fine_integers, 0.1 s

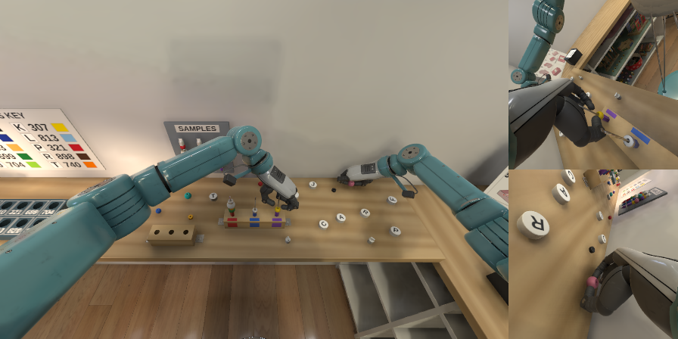R 610 -348 1, 37 -6 -93, 17 98 0, 9, tips 18 29 106, 18 62 108, 6 43 74. L 456 -68 78, 0 0 -100, 34 94 0, 8, tips 18 -30 106, 18 -62 108, 6 -44 63. Base. Head 0 45. Camera 135 0 549, 71 0 -71, 0 -100 0
61049,-34792,139,2419,27482,-439,905,1758,2864,10636,1816,6189,10796,618,4350,7393,45628,-6771,7836,5488,30925,-20,798,1766,-3014,10576,1815,-6203,10784,616,-4423,6315,0,0,0,-1,7853

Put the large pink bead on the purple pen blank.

61041,-34809,128,2420,27483,-445,826,1758,2964,10536,1779,6175,10772,616,4367,7355,45628,-6670,12236,5353,30949,-20,1473,1766,-2614,10676,1721,-6823,10777,616,-4323,7015,-8,-4,-1,-3,7853
